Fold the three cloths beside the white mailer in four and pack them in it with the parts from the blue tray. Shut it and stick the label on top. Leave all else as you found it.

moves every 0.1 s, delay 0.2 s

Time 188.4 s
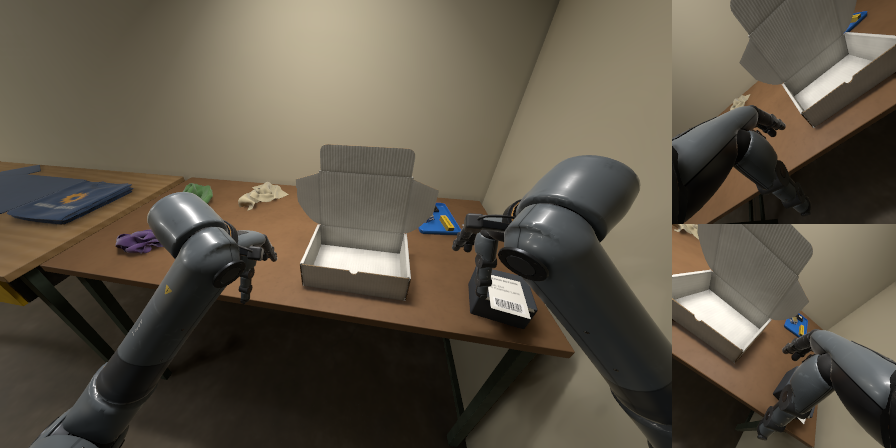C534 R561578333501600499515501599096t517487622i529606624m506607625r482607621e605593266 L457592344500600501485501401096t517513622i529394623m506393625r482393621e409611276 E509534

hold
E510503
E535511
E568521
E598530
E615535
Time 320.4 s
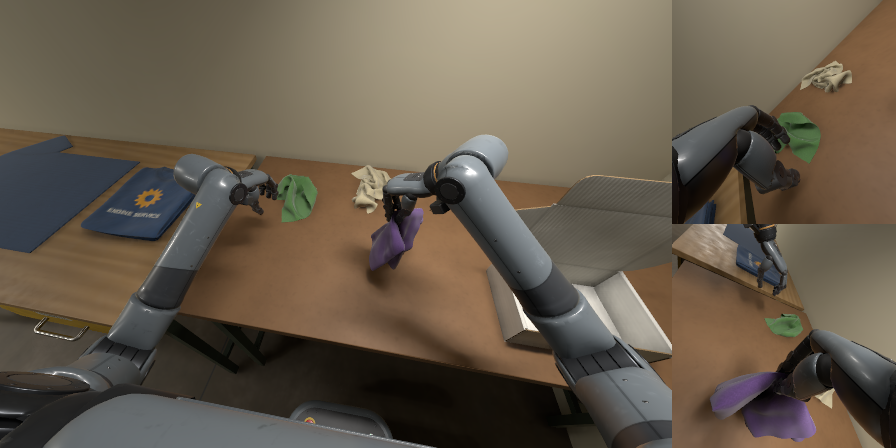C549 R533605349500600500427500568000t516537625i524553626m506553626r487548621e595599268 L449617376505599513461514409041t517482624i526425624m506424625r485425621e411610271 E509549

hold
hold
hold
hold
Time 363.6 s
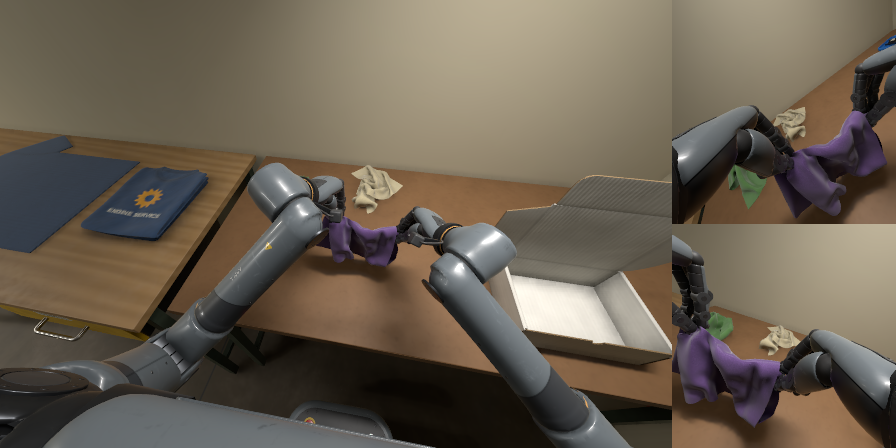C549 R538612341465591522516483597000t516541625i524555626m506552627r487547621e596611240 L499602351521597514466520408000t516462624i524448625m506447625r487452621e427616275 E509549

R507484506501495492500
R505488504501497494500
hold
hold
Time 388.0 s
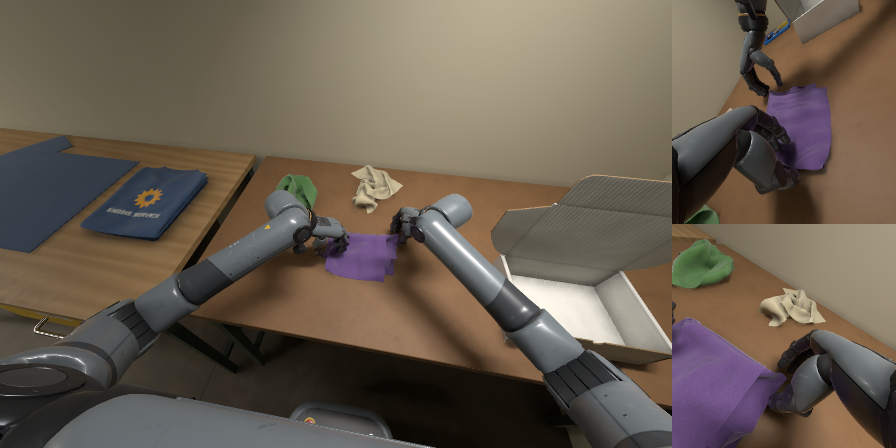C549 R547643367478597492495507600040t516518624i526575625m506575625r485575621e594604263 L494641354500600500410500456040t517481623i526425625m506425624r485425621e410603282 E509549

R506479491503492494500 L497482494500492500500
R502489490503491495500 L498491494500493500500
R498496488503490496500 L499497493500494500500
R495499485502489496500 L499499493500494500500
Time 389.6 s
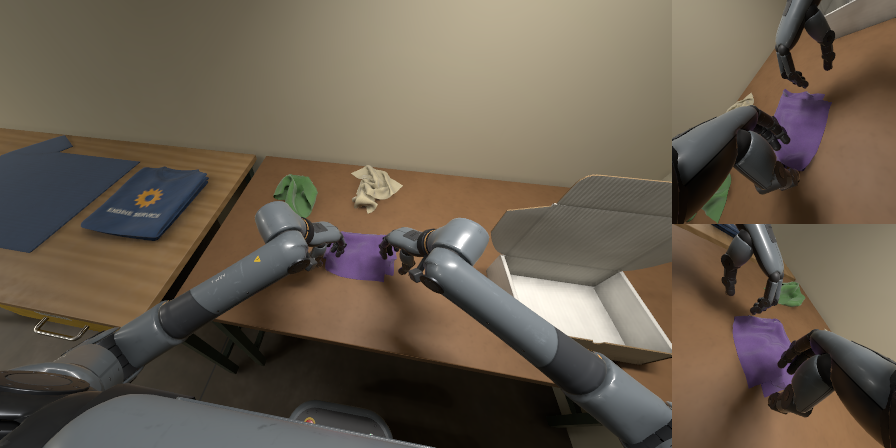C549 R536634336500600501447500585040t516518624i526575625m506575625r485575621e606601247 L493634342500600500426500433040t517481623i526425625m506425624r485425621e407608272 E509549

Rt500503500i500497500m500497500r500497500 Lt500497500i500503500m500502500r500503500
R501498499500502500500t501505499i500497499m500499500 L501501500500503500500i500502500m500501500
R501497499500505500500t501509499i500495499m500498500 L502504500500507499500t501491499i500504500m500502500
R501496499500508500500t500501500i500499500m500498500 L503506501500510499500t500499500i500501500m500500501
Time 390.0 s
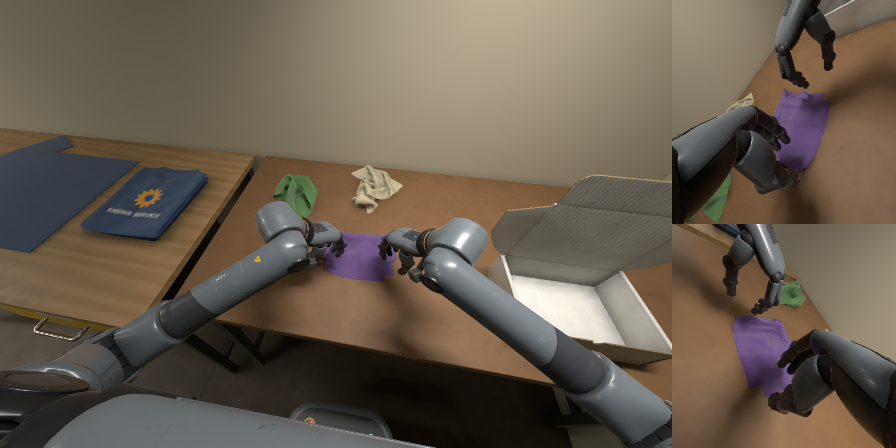C549 R536634336500600500447500585037t517520624i526573625m506574625r485574621e606601247 L493634342500600500426500433037t517480623i526427625m506426624r485426621e407607272 E509549

R501495498500510500500i500501500 L504507501500513500500t500495500i500504500m500502500
R502494497500511500500 L505507501500515500500t500503501i500499500m500501500
R502494498500512500500t500498500i500501500 L506507501500515500500
R501495498500512500500 L505508501500514500500
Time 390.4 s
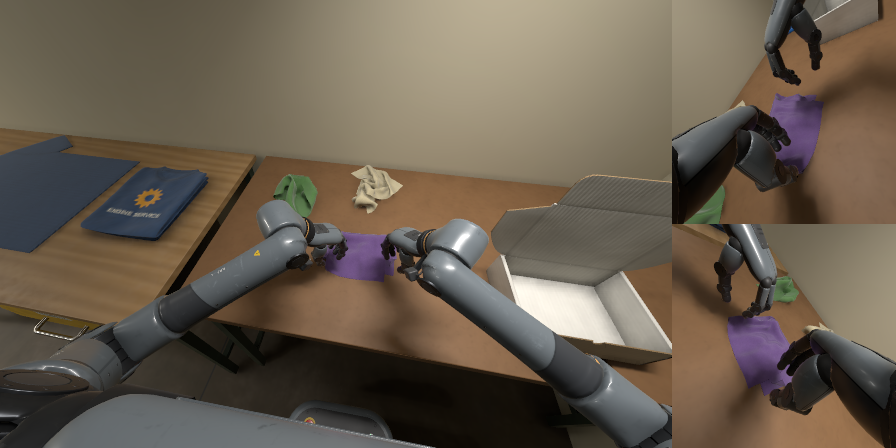C549 R537632335500600500461500592033t517522624i526572624m506572625r485573621e604603246 L495637342500600500414500449030t517475623i526430625m506428625r485428621e406605275 E509549

R501495498500511500500 L505507501500514499500
R501494498500511500500 L505508501499515499500
R502494497500512500500 L505508501500515500500
R502494497500512500500 L505507501500515500500
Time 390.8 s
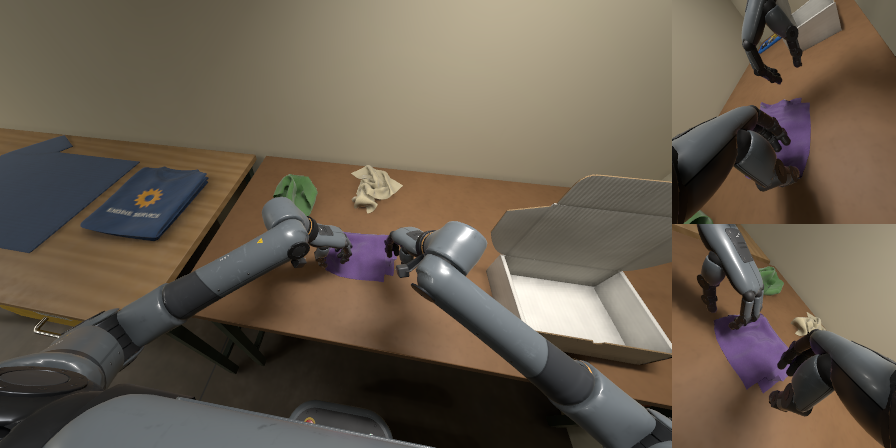C549 R538630334500600500475500597034t517521624i526572625m506572625r485573621e601606245 L497640343500600500406500466034t517478624i526428625m506428625r485428621e406603280 E509549

R502494498500511500500 L505506501500514499500
R501495499500509500500 L504506500500511499500
R500497499500506500500 L503505500500508500500
R500498499
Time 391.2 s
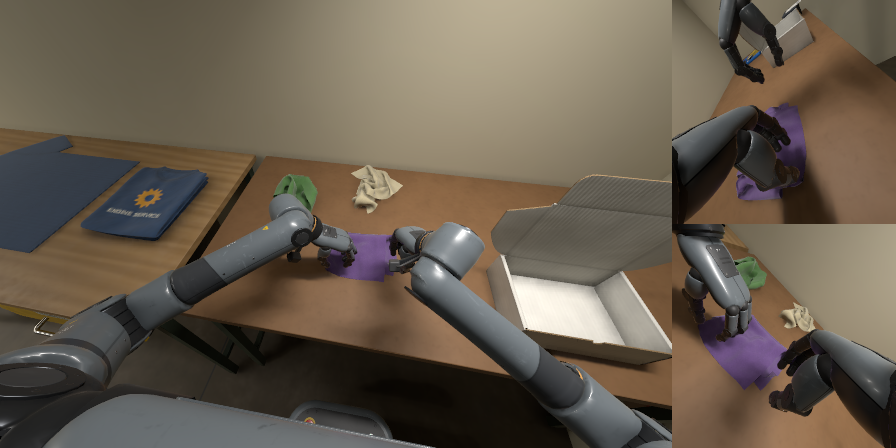C549 R539627333500600500494500600034t517521624i526572625m506572625r485573621e598608245 L499644343501600500401501489034t517478624i526428625m506428625r485428621e408601284 E509549

hold
hold
hold
L500507500500501500500
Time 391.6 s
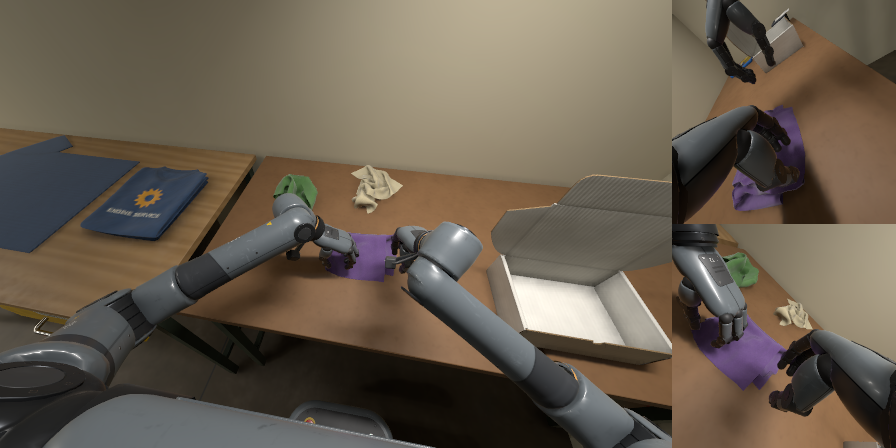C549 R539627333500600500496500600034t517521624i526572625m506572625r485573621e598608246 L500644343500600500400500492034t517478624i526428625m506428625r485428621e409601285 E509549

L501514500
L501511500
hold
hold
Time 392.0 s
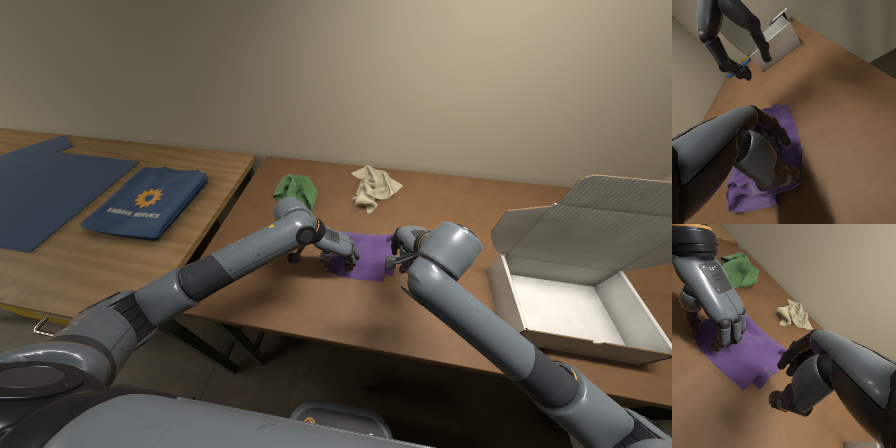C549 R539627333500600500496500600034t517521624i526572625m506572625r485573621e598608246 L500648343500600500400500493034t517478624i526428625m506428625r485428621e410601285 E509549

hold
L500501499
L500503500
L500504500
L499504500
L499505500
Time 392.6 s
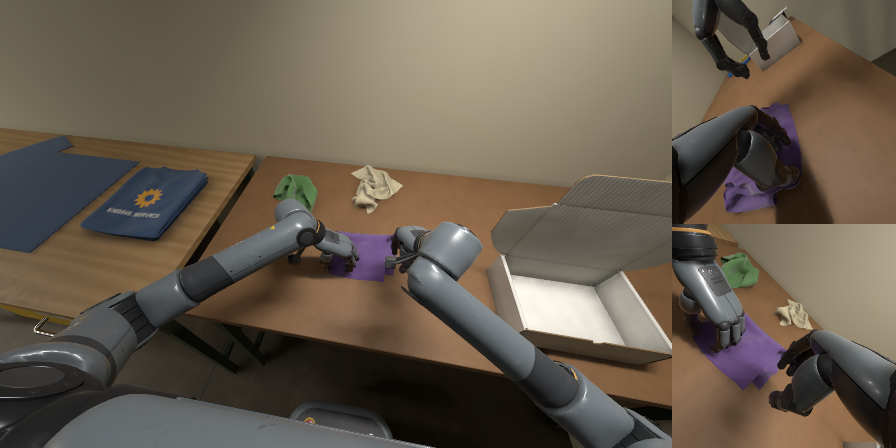C549 R539627333500600500496500600034t517521624i526572625m506572625r485573621e598608246 L500649343500600500400500493034t517478624i526428625m506428625r485428621e410602285 E509549

L500505500
L500505499
L500500500
Lt500500499
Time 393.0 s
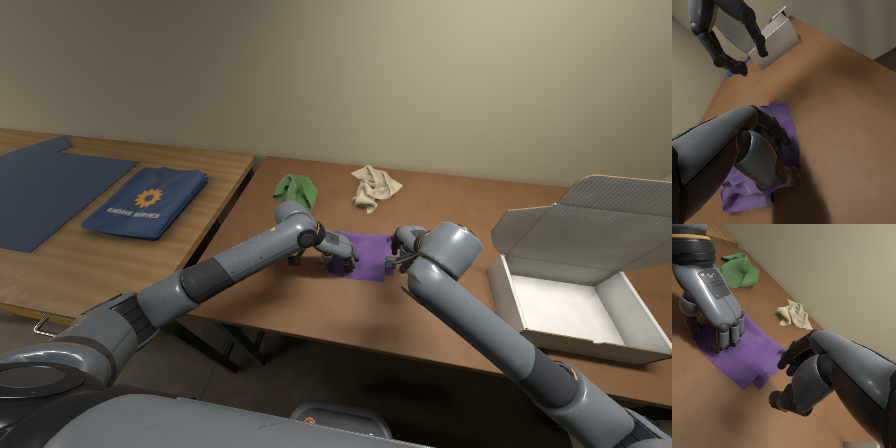C549 R539627333500600500496500600034t517521624i526572625m506572625r485573621e598608246 L500650344500600501400500493034t517478624i526428625m506428624r485428621e410602285 E509549

hold
hold
hold
hold
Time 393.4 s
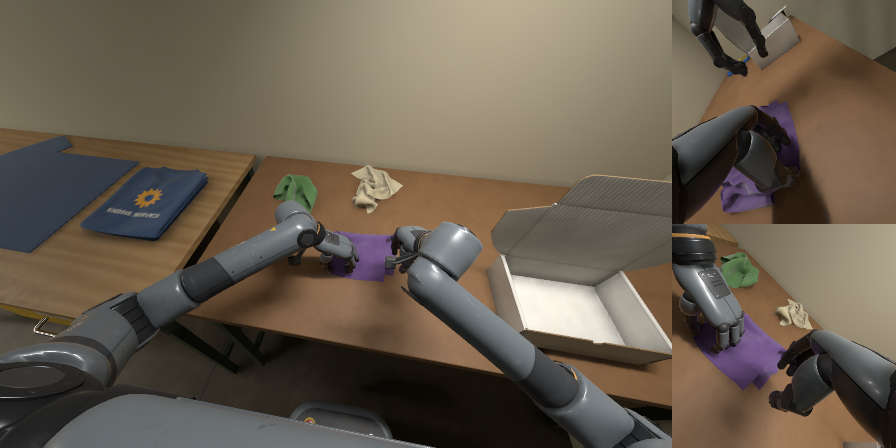C549 R539627333500600500496500600034t517521624i526572625m506572625r485573621e598608245 L500650343500600500400500493034t517478623i526428625m506428624r485428621e410602285 E509549

Lt500496500i500505500m500505500r500505500
L500502500
Li500505500m500505500r500505500
L499502499t500497500i500505500m500505500r500505500
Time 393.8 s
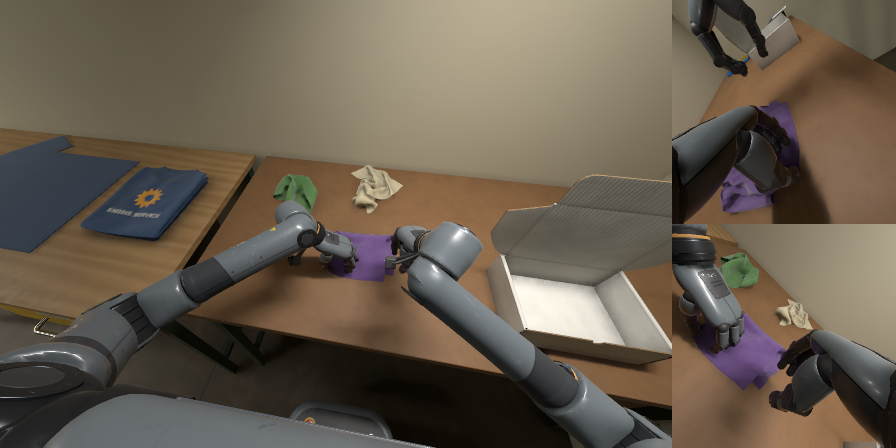C549 R539627333500600500496500600034t517521624i526572625m506572625r485573621e598608246 L500650344500600500400500493028t517476623i525431625m506431624r485431621e410602285 E509549

L499503500i500505500r500505500
L499503500t500497500i500505500m500504500r500505500
Lt500497501i500505500m500504501r500505500
Lt500497501i500505500m500504501r500505500
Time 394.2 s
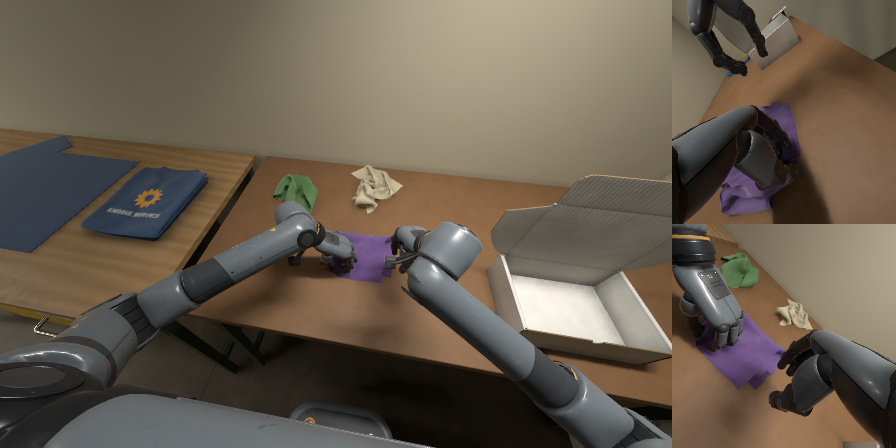C549 R539627333500600500496500600034t517521624i526572625m506572625r485573621e598608246 L500650344501600500400501493020t517474623i525437625m506436624r486437621e410602285 E509549

L499504500t500496500i499505500m500505500r500505500
Lt500494500i499506500m500505500r500505500
Lt500493500i499506500m500505500r500505500
L500503500t500494500i499506500m500505500r500505500
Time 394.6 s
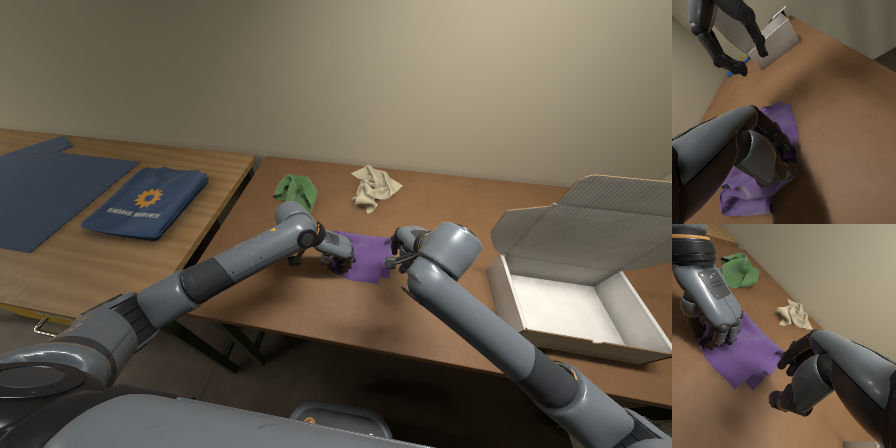C549 R539627333500600500496500600034t517521624i526572625m506572625r485573621e598608246 L500650344500600501400500493011t517470624i524443625m506442624r487443621e410602285 E509549

Lt500493499i499507499m500505500r500506500
Lt500492499m500505500r501506500
Lt501497499m500505500
Li500504499m500506500
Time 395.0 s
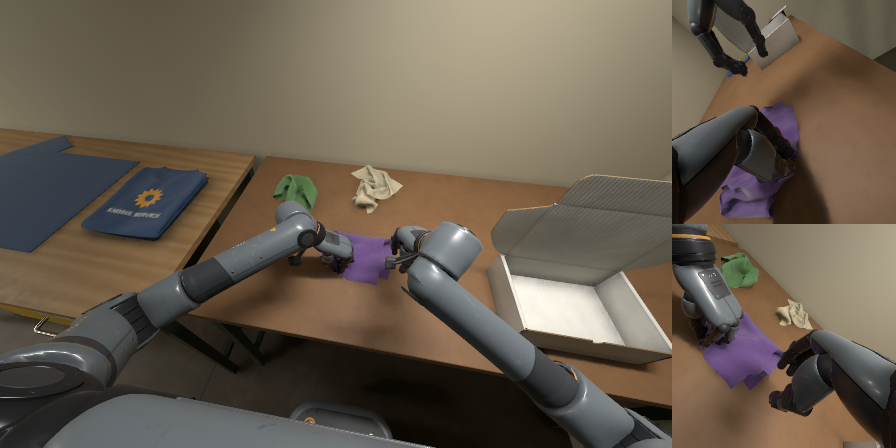C549 R539627333500600500496500600034t517521624i526572625m506572625r485573621e598608246 L500650344500600500400500493003t516467625i524449625m506447625r487450621e410602285 E509549

Lt501489497i500505498m500502498
Lt502482495i499508497m500503498
L499503500t503475492i499512495m500504497
Li499512495
L500503500
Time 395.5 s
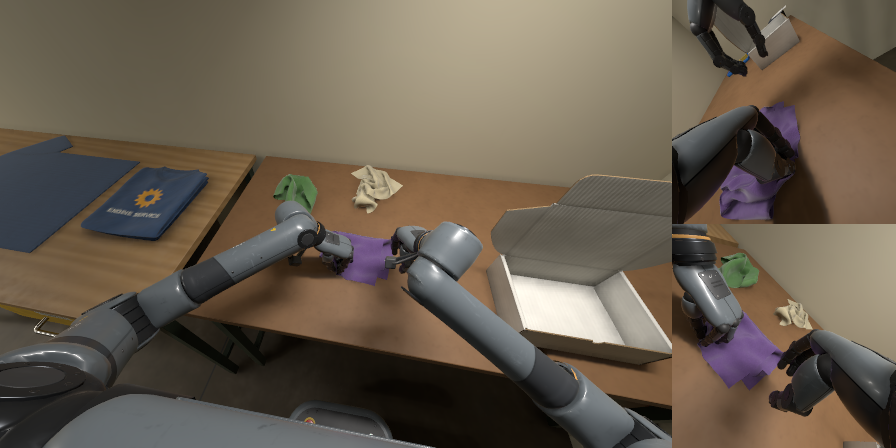C549 R539627333500600500496500600034t517521624i526572625m506572625r485573621e598608246 L500650344500600500400500493000t516466624i524450625m506449625r487452621e410602285 E509549

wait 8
L500504500
hold
L500503500
hold
hold
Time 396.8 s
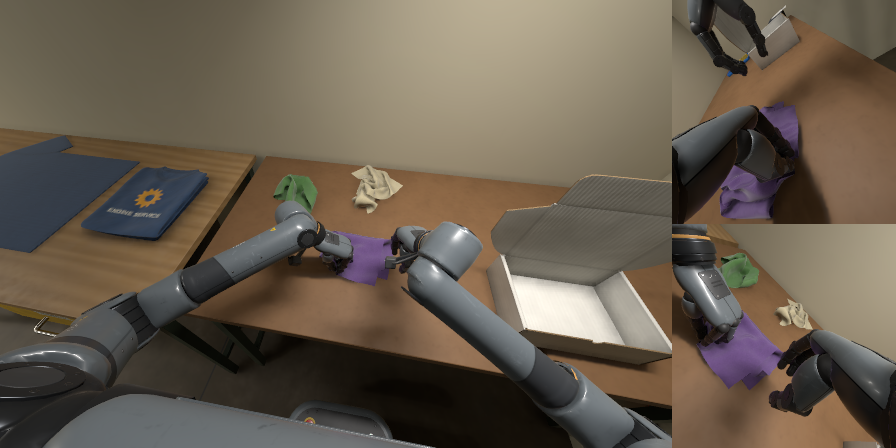C549 R539627333500600500496500600034t517521624i526572625m506572625r485573621e598608246 L500650344500600500400500493000t516465624i524450625m506449624r487452621e410602285 E509549

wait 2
L499500501
L499495503
L498489505
L498484506
L498481506
L498481506
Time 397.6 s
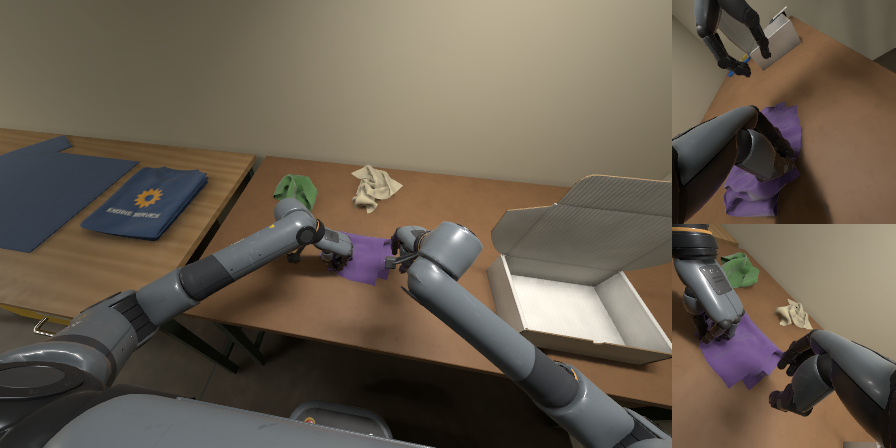C549 R539627333500600500496500600034t517521624i526572625m506572625r485573621e598608245 L499647345500600500400500493000t515464624i524450625m506449625r487452621e409600286 E509549

L497482506
L497483506499500500500
L498485505
L499489503
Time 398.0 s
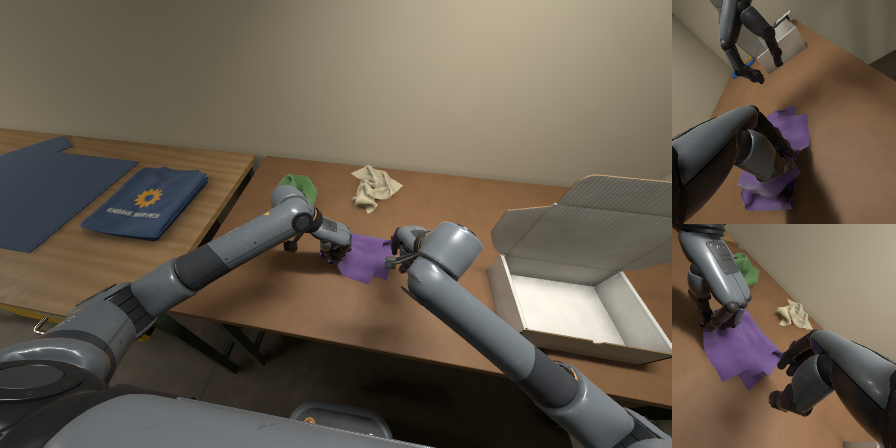C549 R539627333500600500496500600034t517521624i526572625m506572625r485573621e598608246 L498639347500600500400500493000t515464624i524450625m506449625r487452621e409598289 E509549

hold
hold
L500500500
hold
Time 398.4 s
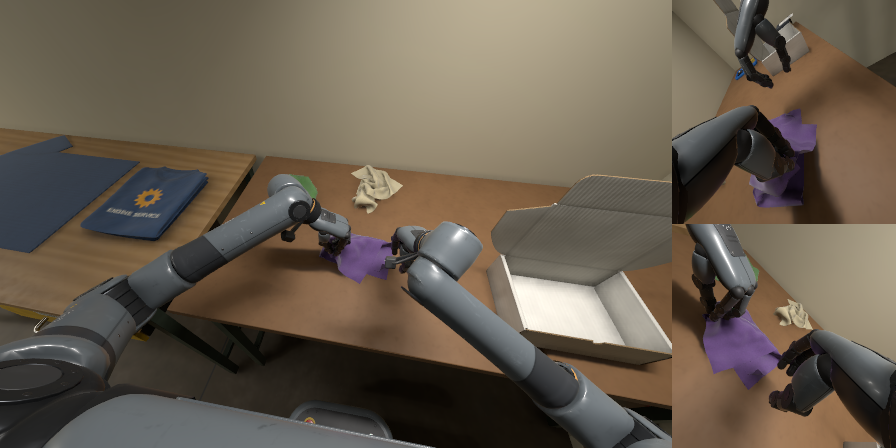C549 R539627333500600500496500600034t517521624i526572625m506572625r485573621e598608246 L498635349500600499400500493000t515464624i524450625m506449625r487452621e409597290 E509549

L500499501
R498500500500501500500 L500494505
R496500501500503500500 L500488510
R493500502500504500500 L500482516
R490500503500505500500 L499479521500501501500
R488500504500506500500 L498478523
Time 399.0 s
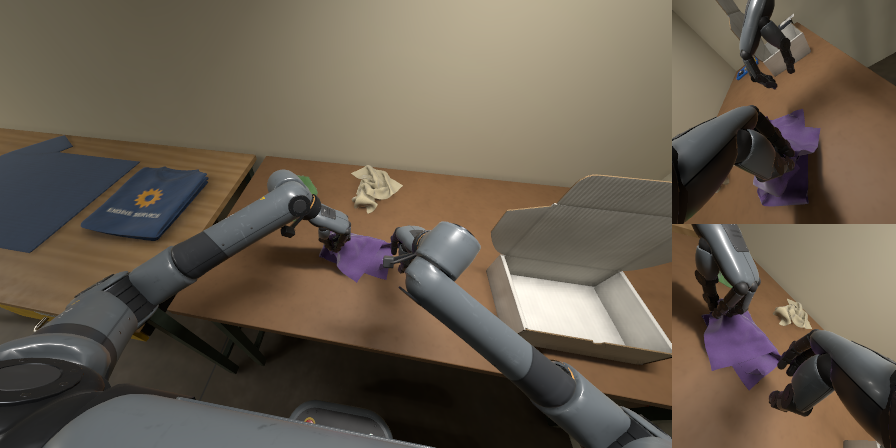C549 R537627333500600500499500600034t517521624i526572625m506572625r485573621e596609247 L498630353500600499400500493000t515464624i524450625m506449625r487452621e410595293 E509549

R487500504500506500500 L498479523501501500500
R486500505500505500500 L498483522
R485501505499505500500 L497487521500501500500
R484500506500506500500 L496491522500501500500
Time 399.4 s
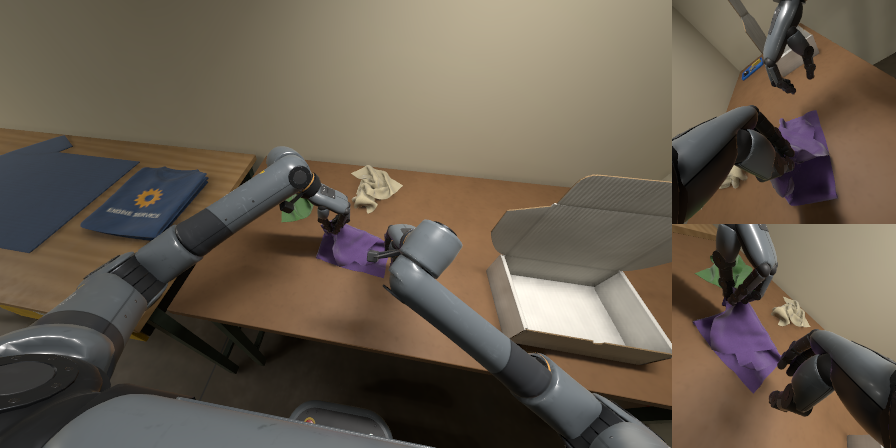C549 R532627335500600500507500600034t517521624i526572625m506572625r485573621e591611252 L497622361500600500400500495000t515464624i524450625m506449625r487452621e414590300 E509549

R484501507500506500500 L496495522501502500500
R483502508500507500500 L495498522501503500500
R481503508499508500500 L494500521500503500500
R480505510499509500500 L493501521500503500500
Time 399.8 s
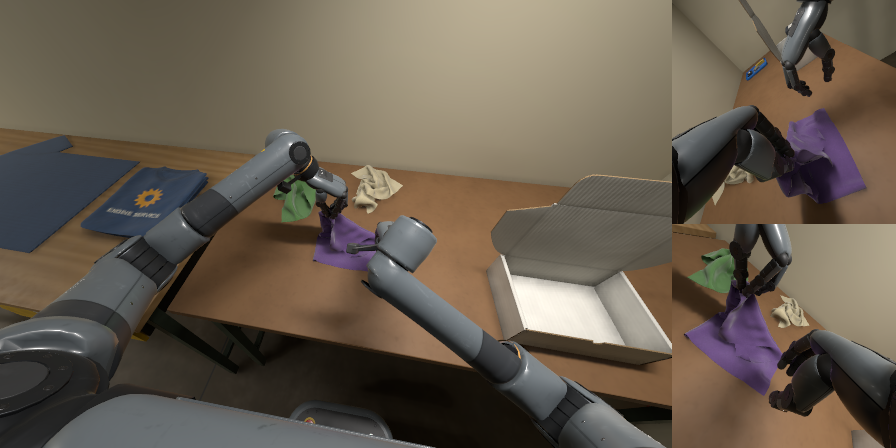C549 R526627338500600500516500599034t517521624i526572625m506572625r485573621e583612258 L495619371500600500400500498000t515464624i524450625m506449625r487452621e418586305 E509549

R478508511500509500500 L492502521501504500500
R477510513500509500500 L491503521501504500500
R477511514500509501500e476498516 L490504521500504500500
R475513515500508501500e479494519 L489507521500504500500
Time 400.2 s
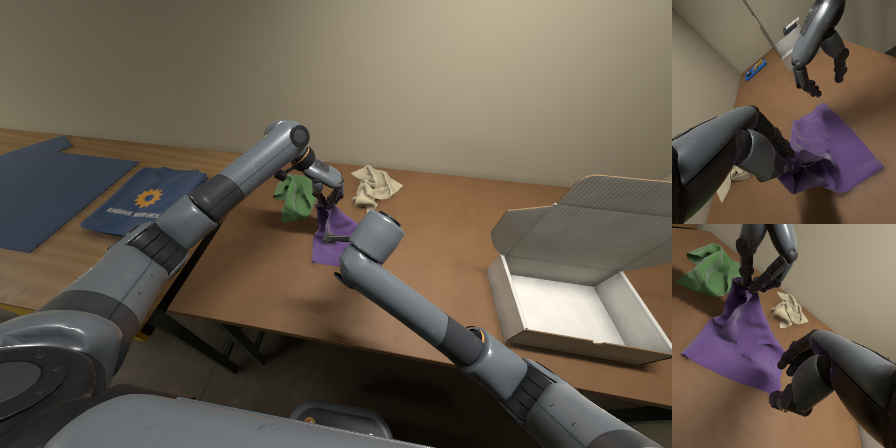C549 R516630342500600499529501596034t517521624i526572625m506572625r485573621e572613265 L492620380500600500400500503000t515464624i524450625m506449625r487452621e423583309 E509549

R475513515500508500500e482489522 L489508521500504500500
R479511513500507500500e484490519 L491508517
R485508510500505501500 L493506511501502501500
R492504504 L496503505
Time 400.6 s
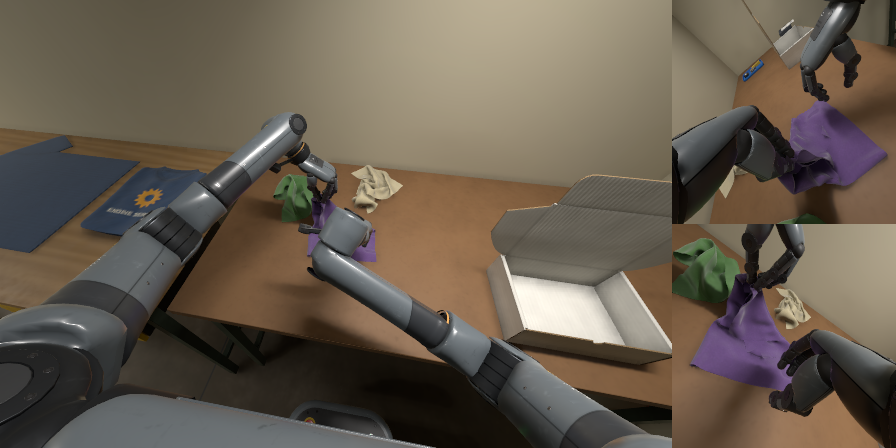C549 R506635349500600498541501591034t517521624i526572625m506572625r485573621e564610273 L487623389500600500400500509000t515464624i524450625m506449625r487452621e430578313 E509549

hold
R500500499500500500500
hold
hold
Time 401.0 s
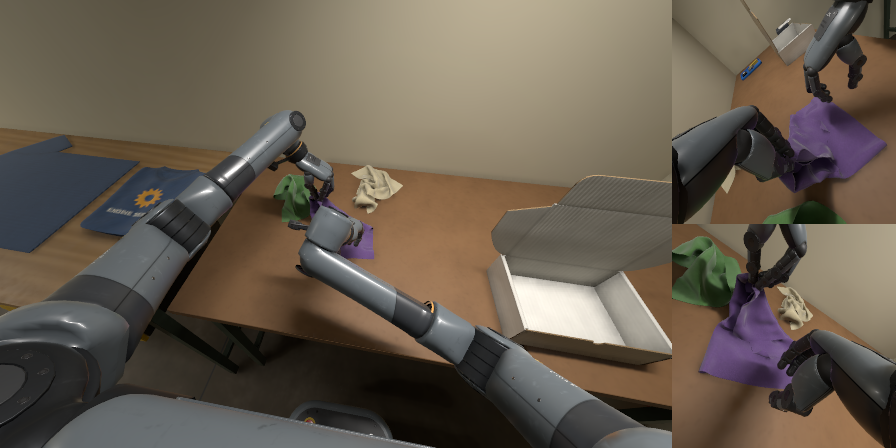C549 R503637351499600498544502590034t517521624i526572625m506572625r485573621e562609274 L486624391499600501401499510000t515464624i524450625m506449625r487452621e431577314 E509549

hold
R494500504 L500500500
R486500508500499500500
R479500512500497500500
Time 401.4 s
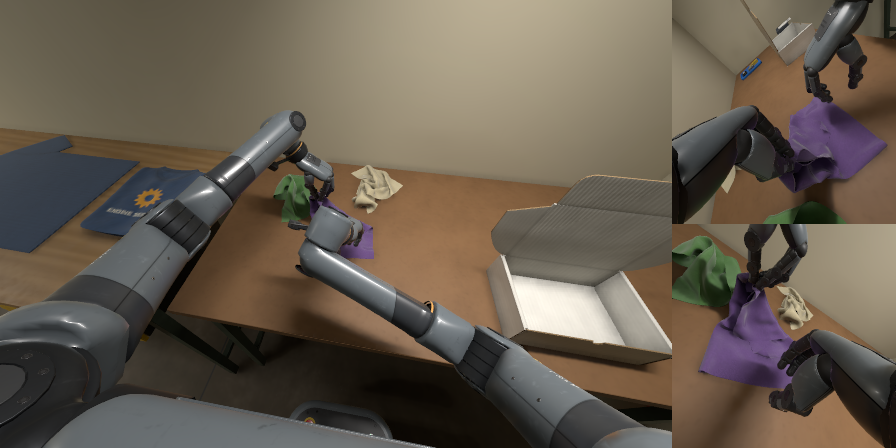C549 R503637351499600498544502590034t517521624i526572625m506572625r485573621e561609274 L486624391499600501401499510000t515464624i524450625m506449625r487452621e431577314 E509549

R474501515500496500500
R474502515501496500500
R477502513501496500500
R480503511500496500500e487490510
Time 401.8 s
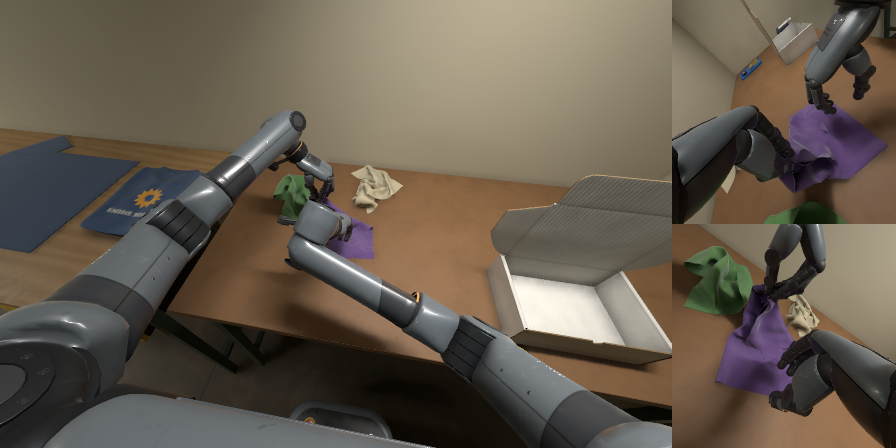C549 R493637356499600498540502592034t517521624i526572625m506572625r485573621e553605279 L486624391499600501401499510000t515464624i524450625m506449625r487452621e431577314 E509549

R482504510500497500500e491487512
R485509509501498501500e495487512
R489513508501498501500e498488511
R493515506e500491509
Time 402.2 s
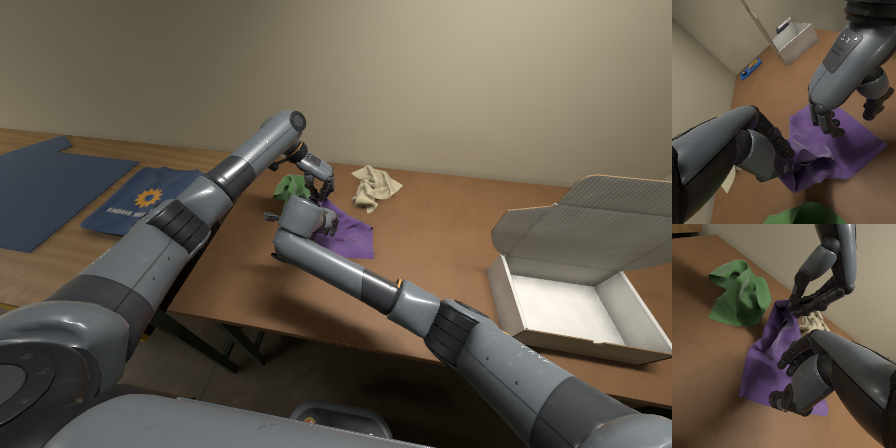C549 R484640362500600498535502594034t517521624i526572625m506572625r485573621e548600284 L486624391499600501401499510000t515464624i524450625m506449625r487452621e431577314 E509549

R496514503e498495505
R498508501
R499502500
hold
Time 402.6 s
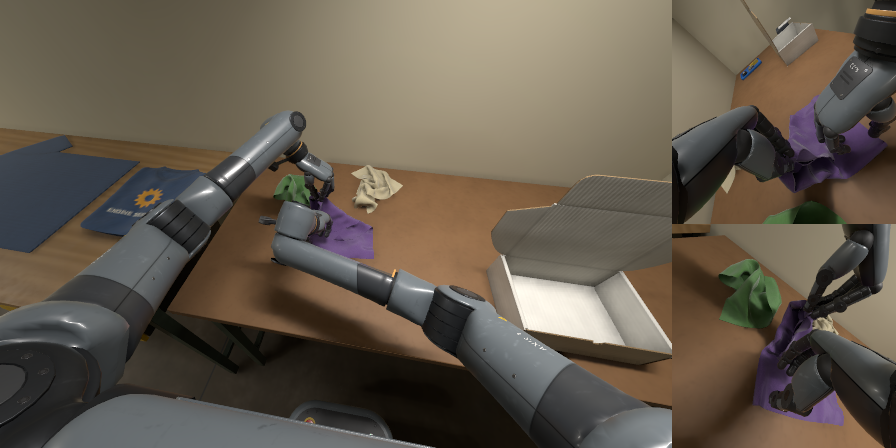C549 R482646363500600499534501594034t517521624i526572625m506572625r485573621e547597287 L486624391499600501401499510000t515464624i524450625m506449625r487452621e431577314 E509549

hold
R500507500
R500513500
R500510499
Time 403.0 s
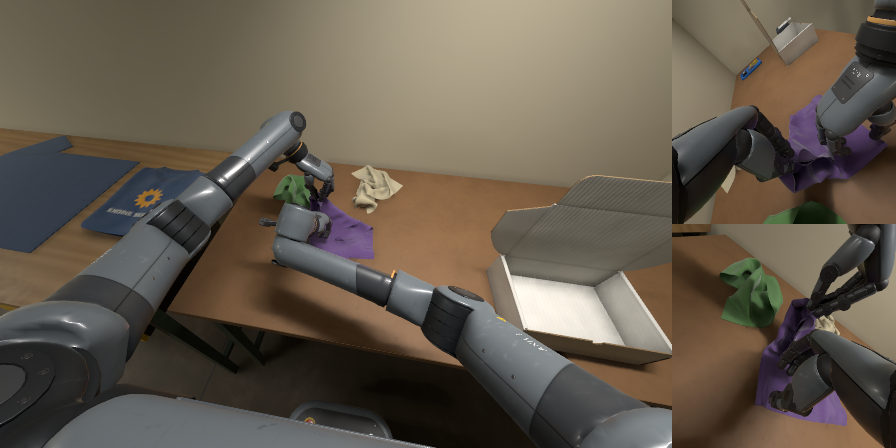C549 R482647363499600499534501594034t517521624i526572625m506572625r485573621e547598286 L486624391499600501401499510000t515464624i524450625m506449625r487452621e431577314 E509549

R500503499499500500500
hold
hold
R500500500
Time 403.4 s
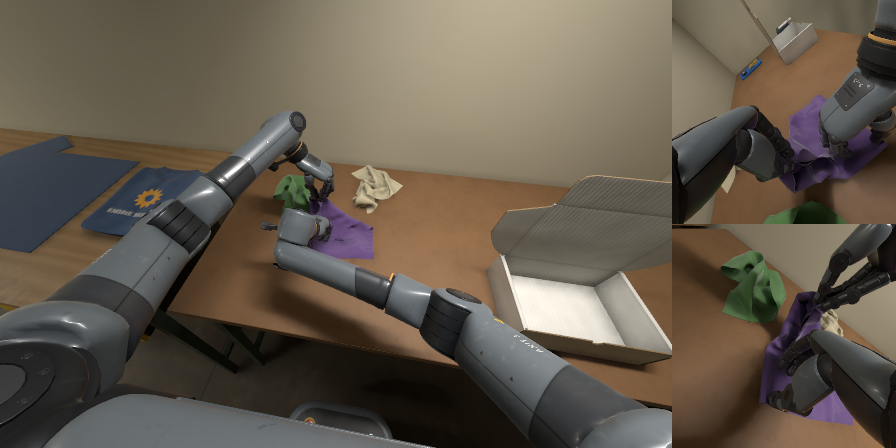C549 R482649363499600498534502594034t517521624i526572625m506572625r485573621e546598286 L486624391499600501401499510000t515464624i524450625m506449625r487452621e431577314 E509549

R500502500
R500503500e503497504
R500504499e504496505
R500504500e503496504
R500504500e501498502
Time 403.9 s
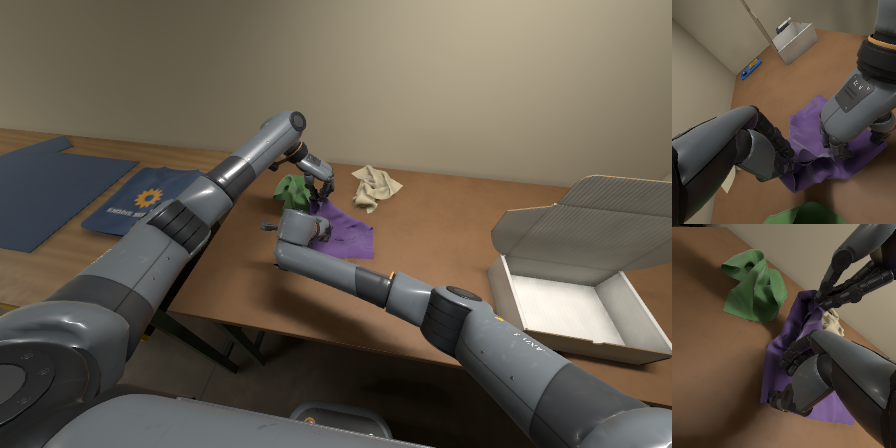C549 R482651363499600498534502594034t517521624i526572625m506572625r485573621e547597287 L486624391499600501401499510000t515464624i524450625m506449625r487452621e431577314 E509549

R500504500e500499500
R500505500
R500500500m500501500
hold
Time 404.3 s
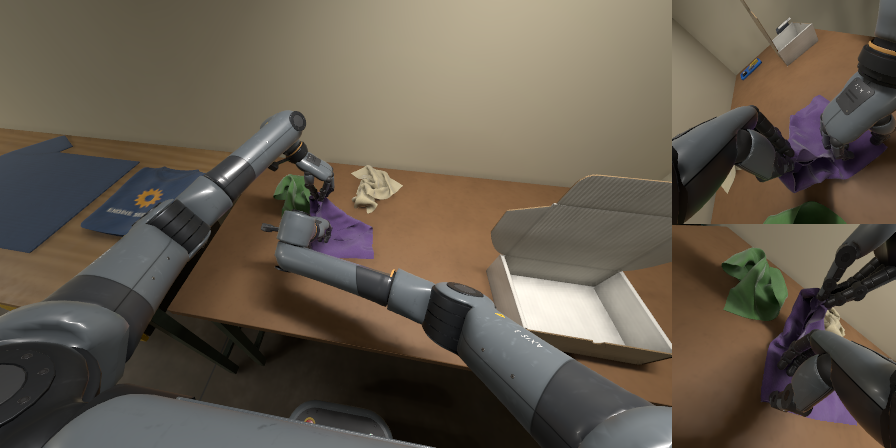C549 R482651364499600498534502594034t517521624i526572624m506571624r485573621e547596288 L486624391499600501401499510000t515464624i524450625m506449625r487452621e431577315 E509549

hold
hold
hold
hold
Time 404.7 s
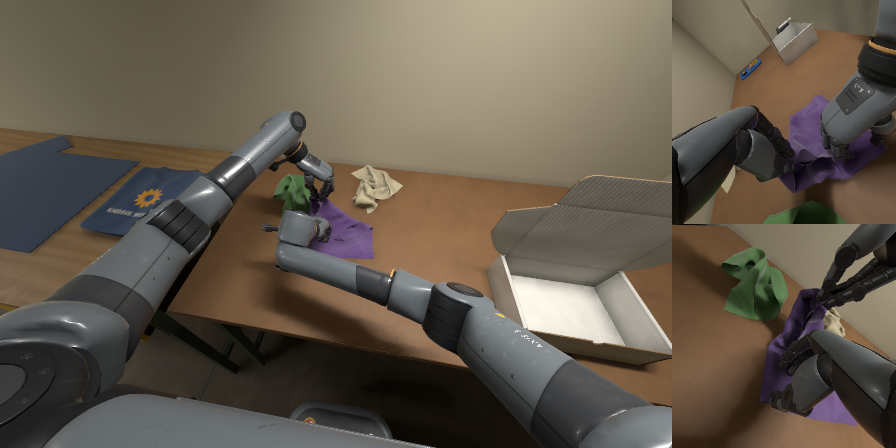C549 R482651363499600498534502594034t517521624i526572624m506572624r485573621e547596288 L486624391499600501401499510000t515464624i524450625m506449625r487452621e431577314 E509549

Rt500504500i500497500m500497500r500497500
R500501500t500505500i500496500m500496500r500495500
R500502499t500505500i500496500m500496500r500495500
R500503499t500505500i500496500m500496500r500495500
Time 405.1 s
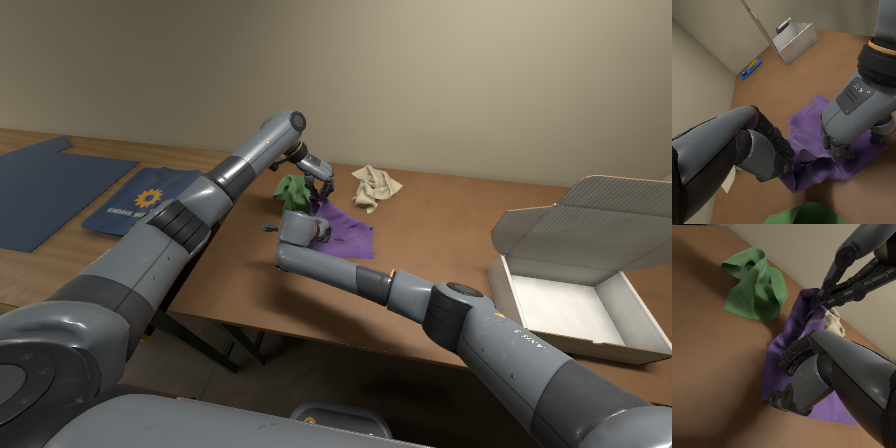C549 R482651363499600498534502594029t517524624i526570625m506570624r485570621e547596288 L486624391499600501401499510000t515464624i524450625m506449625r487452621e431577314 E509549

Ri500495500m500496500r500495500
Rt500504500m500496500r500495500
R501504500t500505500i500495500m500496500r500495500
Rt500505500i500495500m500496500r500495500
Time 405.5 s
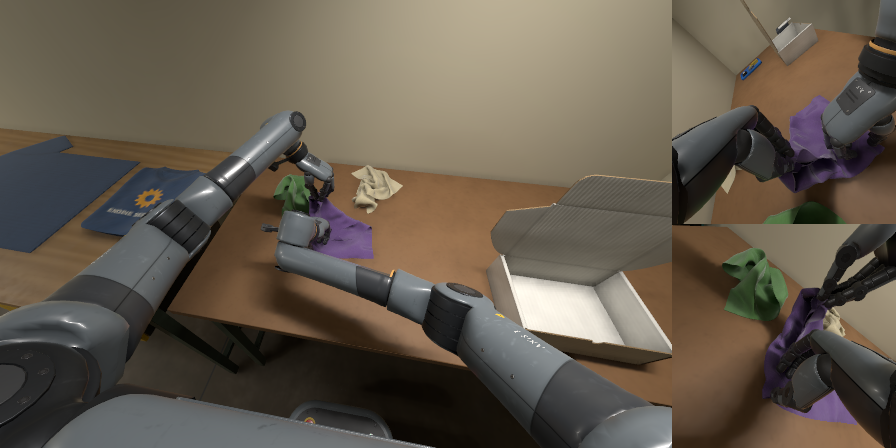C549 R481651363499600498534502594021t517528624i525565625m506565624r486564621e547596288 L486624391499600501401499510000t515464624i524450625m506449625r487452621e431577314 E509549

Rt500506500i500495500m500496500r500495500
Rt500506500i499495500m500495500r500495500
R501503500t500507499i499494500m500495500r500495500
Rt501508499i499494500m500495500r500495500
